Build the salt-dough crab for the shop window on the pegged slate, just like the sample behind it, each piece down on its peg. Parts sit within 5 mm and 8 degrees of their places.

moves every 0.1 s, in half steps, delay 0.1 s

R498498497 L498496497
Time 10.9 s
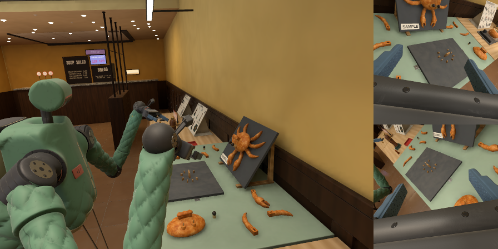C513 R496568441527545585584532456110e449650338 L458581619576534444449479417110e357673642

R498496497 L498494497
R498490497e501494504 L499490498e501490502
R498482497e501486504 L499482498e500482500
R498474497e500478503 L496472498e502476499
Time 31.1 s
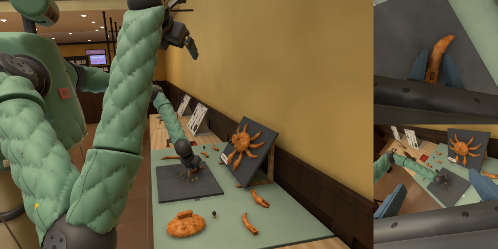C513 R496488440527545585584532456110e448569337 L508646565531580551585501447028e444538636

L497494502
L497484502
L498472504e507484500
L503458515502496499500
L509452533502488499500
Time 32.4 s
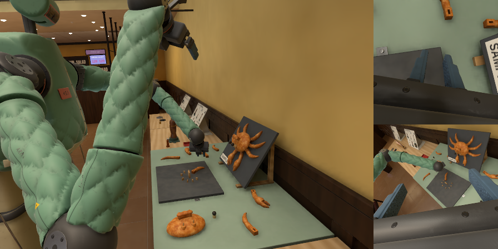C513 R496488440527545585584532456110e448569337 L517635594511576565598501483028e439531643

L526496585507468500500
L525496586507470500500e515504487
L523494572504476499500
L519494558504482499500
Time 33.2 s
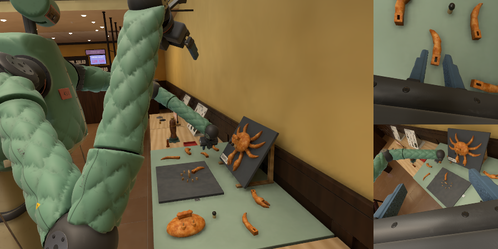C513 R496488440527545585584532456110e448569337 L527634621488571569599500517028e439532643

hold
hold
hold
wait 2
L498496497
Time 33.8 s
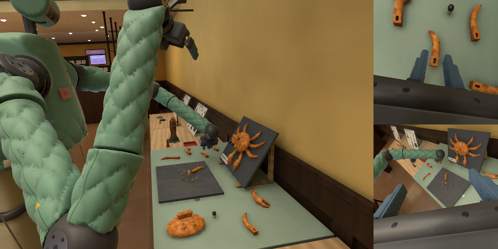C513 R496488440527545585584532456110e448570337 L527634622488571570599500517028e439532643

hold
hold
L498498501
L498498504
L498504514
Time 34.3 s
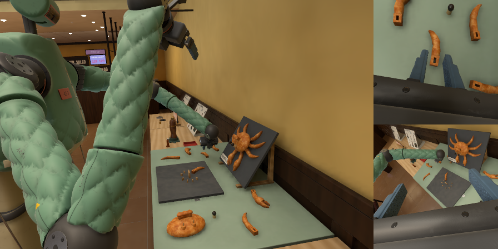C513 R496487440527545585584532456110e448570337 L527634622488571570599500517028e439532642

L495512528
L494528544
L496542552
L496550540
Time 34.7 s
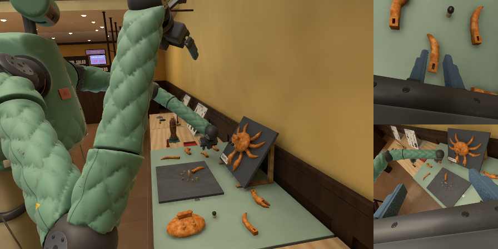C513 R496487440527545585584532456110e448570337 L527638627488571570599500517028e438533643

L497548517e518528474
L500532500
L499518498500500500500
L496506498
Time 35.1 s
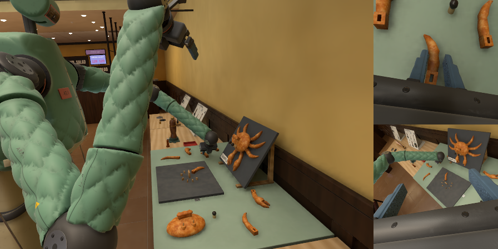C513 R496487441527545585584532456110e448569337 L527648633488571570599500517028e438537641

hold
hold
hold
L500496500500500500497
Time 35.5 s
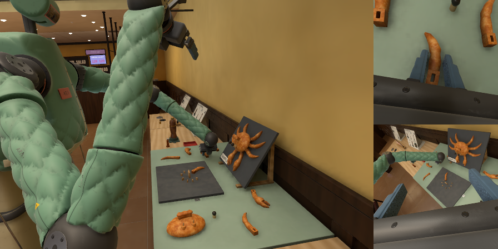C513 R496487440527545585584532456110e448569337 L526649632488571570599500517028e438538641

hold
L499498498
L497498500500500500497
L497496500
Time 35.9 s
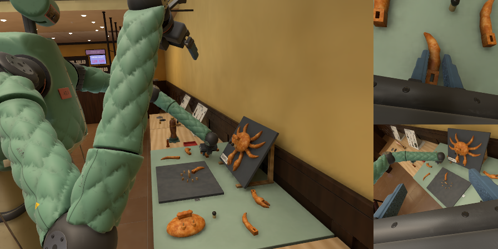C513 R496488440527545585584532456110e448569337 L527649632488571570599500517025e439538641

L497496500500500500497
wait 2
L497494500
L499482498
L498466497500502500500
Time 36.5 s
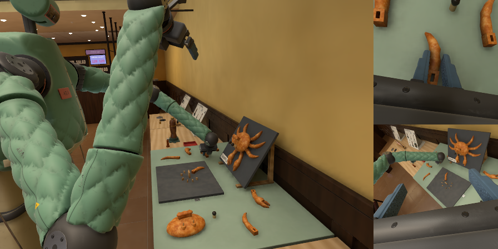C513 R496487440527545585584532456110e448569337 L526649632488571570599501517021e438538641

L494452482500516500500
L491448464500530500500
L489456441500542500500
L487474428500550500500e499482506
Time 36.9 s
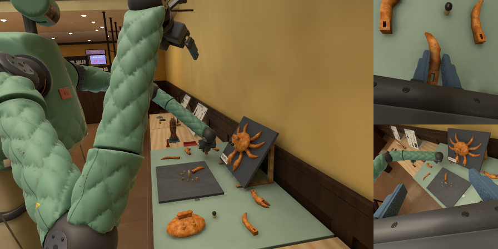C513 R496488440527545585584532456110e448569337 L526640628496571570600500505021e436533645

L488488425500552500500e504484502
L489494427500552500500
L490498431500552500500
L489496434500552500500
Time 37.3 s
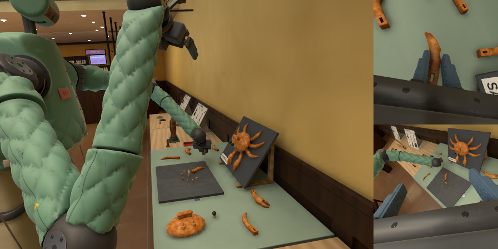C513 R496488440527545585584532456110e448570337 L524637613522571567595501468021e433528648

L489498437500552500500
L489498437500554500500e496490505
L488498439500554500500e496488505
L489496441499552498500e493488507
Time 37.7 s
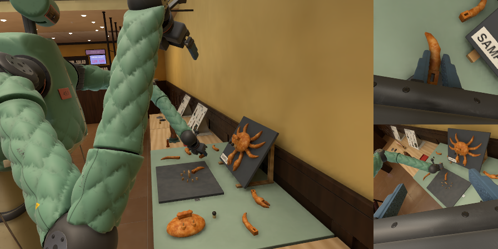C513 R496487440527545585584532456110e448570337 L522637599546571553575501434021e431526651

L489496441499550498500
L488498439500552500500
L489498441498552501500
L492496441498552501500
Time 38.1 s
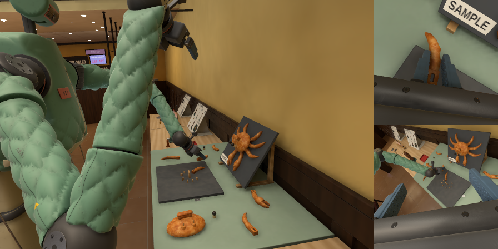C513 R496487440527545585584532456110e448570337 L520637586563571532544501410021e428523653

L491496440500554500500e500488503
L490498438499554498500e504488499
L490498438497552500500e495500504
L489496434498554501500e494508502
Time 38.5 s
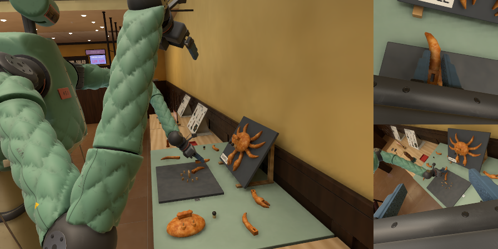C513 R496487440527545585584532456110e448570337 L518637573570571505507501400021e426521655

L488496432500552500500e510502493
L489496429499552498500e528486485
L488496422498554501500e539478479
L490496421498552501500e549480469
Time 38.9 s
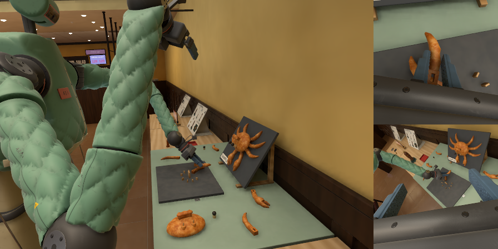C513 R495487440527545585584532456110e448570337 L516637558567571478468501405021e426520655

L489500427500544500500
L490506438500532500500
L493512463500518500500
L496514484
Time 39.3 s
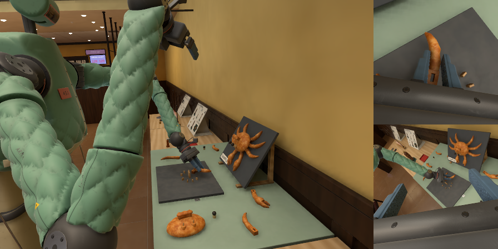C513 R496488440527545585584532456110e448569337 L514637544557571459441501419021e435516650

L496508498
hold
L498500501
hold
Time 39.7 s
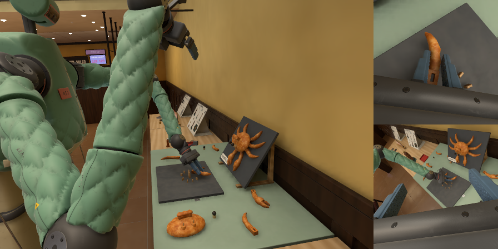C513 R496487440527545585584532456110e448569337 L514640541555571456437500422021e436518648

hold
hold
L497494485500502500500
L498494470
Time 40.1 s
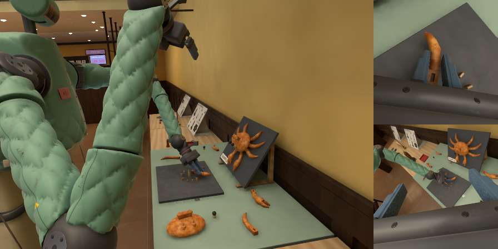C513 R496488440527545585584532456110e448569337 L514640540555571456437500422021e436518648

L498494460
L497498458499500498500
L496502471
L496504488
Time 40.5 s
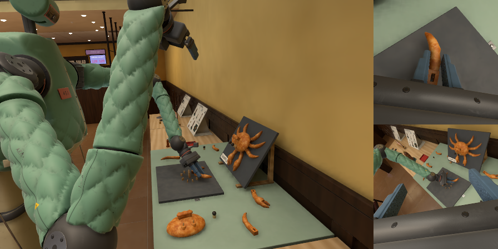C513 R496488440527545585584532456110e448569337 L514640533555571455437500423021e440520645

hold
hold
hold
L498498501
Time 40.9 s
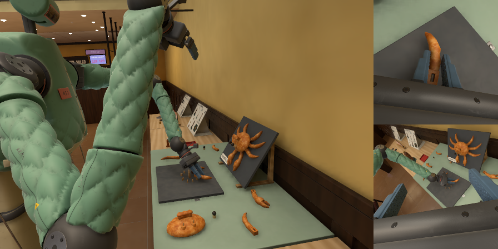C513 R496487440527545585584532456110e448569337 L513641531555571455437500423021e441521644

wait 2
L498500501
L498502501
L498504501
L497506500
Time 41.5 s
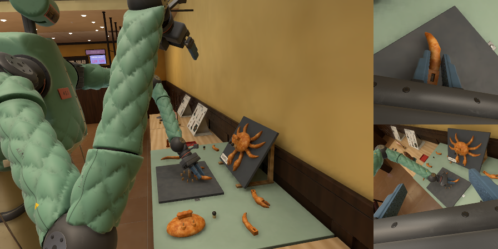C513 R496488440527545585584532456110e448569337 L514641531555571455437500423021e441522644

L496508501
L498508501
L498510501
L498510501
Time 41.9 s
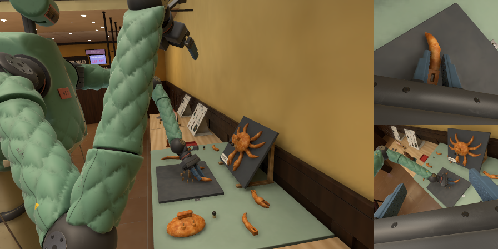C513 R496488440527545585584532456110e448569337 L514644531555571455437500423021e441523643

L498508501
hold
L497500500
hold
